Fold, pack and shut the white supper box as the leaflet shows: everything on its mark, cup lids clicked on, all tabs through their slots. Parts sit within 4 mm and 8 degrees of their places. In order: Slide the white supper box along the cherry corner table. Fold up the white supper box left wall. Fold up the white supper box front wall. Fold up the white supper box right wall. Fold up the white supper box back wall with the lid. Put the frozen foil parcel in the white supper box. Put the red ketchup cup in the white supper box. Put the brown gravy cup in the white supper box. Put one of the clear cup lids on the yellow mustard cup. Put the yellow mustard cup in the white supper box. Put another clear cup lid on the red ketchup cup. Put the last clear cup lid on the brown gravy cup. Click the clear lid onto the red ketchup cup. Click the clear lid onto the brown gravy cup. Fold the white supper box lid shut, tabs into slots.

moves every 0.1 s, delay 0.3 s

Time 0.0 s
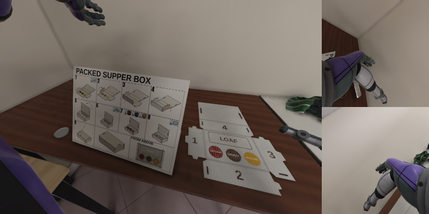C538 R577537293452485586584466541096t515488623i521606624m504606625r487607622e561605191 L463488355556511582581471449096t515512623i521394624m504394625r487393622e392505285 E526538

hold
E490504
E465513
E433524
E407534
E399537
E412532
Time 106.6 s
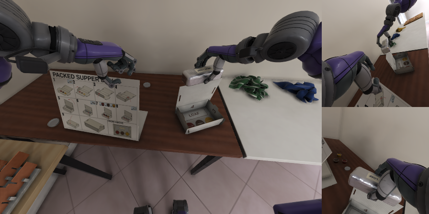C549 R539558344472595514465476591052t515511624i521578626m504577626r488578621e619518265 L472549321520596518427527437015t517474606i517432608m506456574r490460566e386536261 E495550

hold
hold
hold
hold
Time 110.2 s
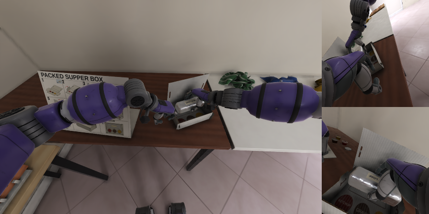C549 R538612350471595513462476589052t515511624i521578626m504577625r488578621e611540278 L504605319497600499408497461015t517474606i517432608m506456574r490460566e414559283 E495550

R500510500
R500503500
hold
hold
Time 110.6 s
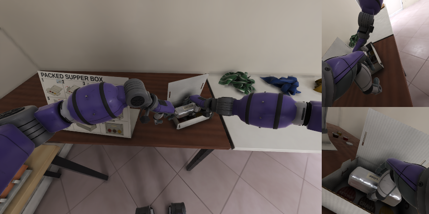C549 R538622351471595514461476589052t515511624i521578626m504577625r488578621e609546278 L504605319497600499408497461015t517474606i517432608m506456574r490460566e414559283 E495550

R500500500t501516499i500492499m500495499r500499500
Rt500499500i500499500m500499500r500499500
Ri500501500m500501500r500501500
Rt500499500i500502500m500502500r500502500
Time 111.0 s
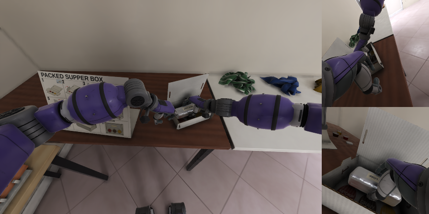C549 R538623351471595514461475589052t515511625i521578626m504577625r488578621e609547278 L504605319497600499408497461015t517474606i517432608m506456574r490460566e414559283 E495550

Rt500499500i500502500m500503500r500503500
Rt500498500i500502500m500503500r500503500
Rt500496500i500507500m500508500r500506500
Rt500498500i500506500m500508500r500506500
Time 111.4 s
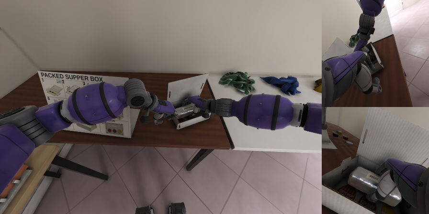C549 R538623351471595514461475589058t515508625i521581626m504580626r488580621e609547278 L504605319497600499408497461015t517474606i517432608m506456574r490460566e414559283 E495550

Rt499500500i500503500m500508499
Rt500502500
R500497499503501498500 L504502503
R501490497509504495500 L510506507
R501485495514507493500t500501500 L517510511
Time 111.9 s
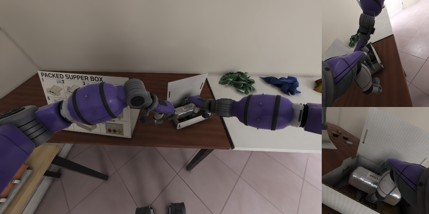C549 R538623351471595514461475589066t515506625i521586626m504587625r488586621e609547278 L504605319497600499408497461015t517474606i517432608m506456574r490460566e414559283 E495550

R502484495516508492500m500498501e506510486 L521512514
R501487496513506494500m500497501 L519514513
R500493498 L512513509
L505512504
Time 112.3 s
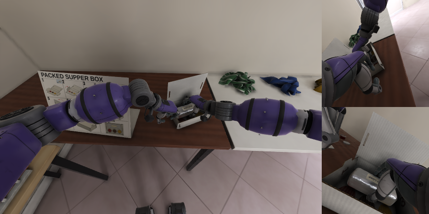C549 R539618350480593530466465587066t515507625i521586626m504589625r488587621e612551272 L509608323497600498408497461015t517474606i517432608m506456574r490460566e421561286 E495550

L502512501
L500509500
L500504500
hold
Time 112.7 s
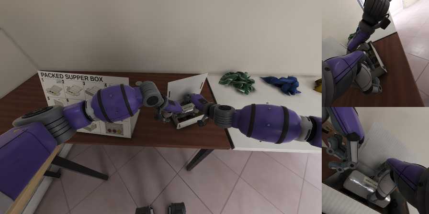C549 R539615350485591538467459585064t515507625i521586626m504586626r488587621e612552271 L514614326497600498408497461015t517474606i517432608m506456574r490460566e426563287 E495550

hold
hold
L500500500500500501500
hold
hold
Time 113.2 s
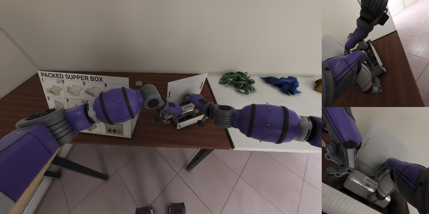C549 R539615349485591538467459585064t515507625i521586626m504586626r488587621e612552271 L514616326497600499408497461015t517474606i517432608m506456574r490460566e426564287 E495550

R502504492503499501500t500502500i500499500m500497500r500497500 L500502500
R503507485505498501500t500508500i500493500m500491500r500491500 L500503500
Rt500511500i500489500m500488500r500488500 Li500500501
R499502499501499501500t500511500i500489500m500487500r500488500
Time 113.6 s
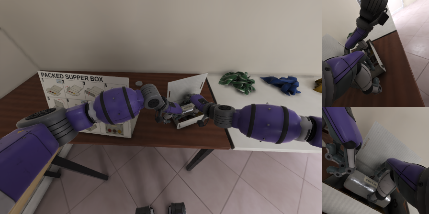C549 R540616348484590540467457584063t515508625i521586626m504586626r488586621e613552270 L514616326497600499408496461015t517474606i517433607m506456574r490460566e426564287 E495550

R498502503t500509500i500493500m500494500r500495500 L499503500
R498500504t500503500i500494500m500495500r500495500
R499499504t500503500i500496500 Li499499501
R499500504t500502499i500496499m500497499
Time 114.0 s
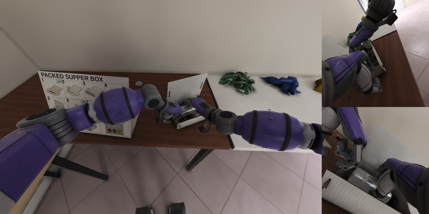C549 R540617346483589542466455582037t515521625i521574626m504572626r488573621e613554268 L514616326497600499408497461014t517474606i518433607m506456574r490460566e426564287 E495550

R499500504t500509498i500494499m500497499
R499500505t500501500i500499500m499500500
R498500506t500501500i500501500m500501500
R498499507 Li499499502
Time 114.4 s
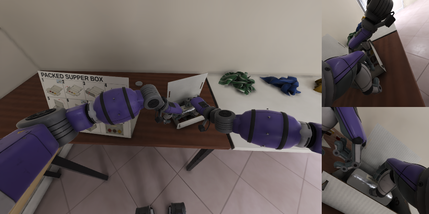C549 R539617348482589542466455582030t515524624i521568625m504568625r488570621e613554269 L514616326497600499408497461014t517474606i517433607m506456574r490460566e426564287 E495550

R499500506
R499500505
R499500505t500503500
R499501504
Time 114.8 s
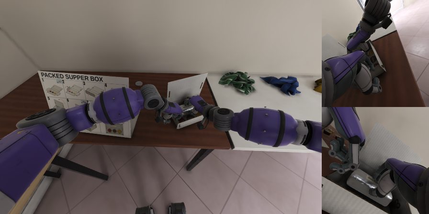C549 R538617350482589542466455582032t515523624i521569625m504569625r488570621e612555271 L514616326497600499408497461014t517474606i517433608m506456574r490460566e426564287 E495550

R499501503
Rt499504500 Li499498501
hold
hold
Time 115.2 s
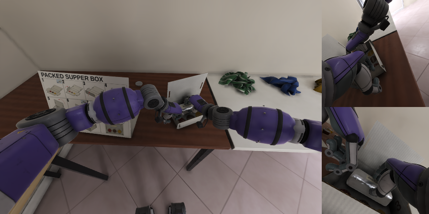C549 R538617352482589542466455582031t515523625i521569625m504569625r488570621e611555271 L514616326497600499408497461014t517474606i517433608m506456574r490460566e426564287 E495550

hold
Rt500503499
R500499500
R502493496
R503485492 L499501500
R502472493t501500500 L499491499
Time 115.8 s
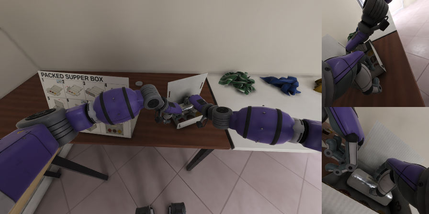C549 R538617352482589542466455582030t515524625i521569625m504569625r488570621e611555271 L514616326497600499408497461014t517474606i517433608m506456574r490460566e426564287 E495550

R502459496498499500500t500498500 L498478498
R502453497495495500500 L493464493i500500499
R501453497492491500500e509462498 L486456487500499499500i500501499e480479501
R500457498490489500500 L479456486501498498500e473479496
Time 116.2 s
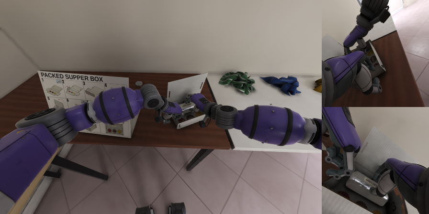C549 R539607349482589542466455582028t515526624i521569625m504569625r488570621e615548269 L514613326497600499408496461015t517474606i517431609m506456574r490460566e425562287 E495550

R500462498489489500500 L474458490502496496500e470482491
R500465499489489500500 L471460494502494495500e468484486
R500465499489489500500 L469461496503493494500e467484483
R500466499488489501500 L468462497503493494500
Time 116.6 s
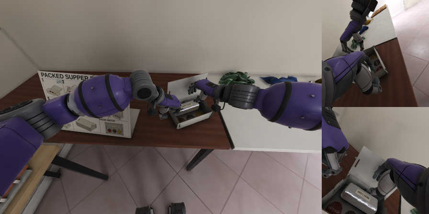C549 R539588348478593528455465582030t515525624i521569625m504569625r488570621e618533268 L507595321499600501409499459015t517474606i517432608m506456574r490460566e414554285 E495550

R499466498488488501500 L466461497503492494500
R498468498490489501500e495486508 L466459497504492494500
R498474498491490500500 L466460497504492493500
R499484499494494500500 L466461497503492493500
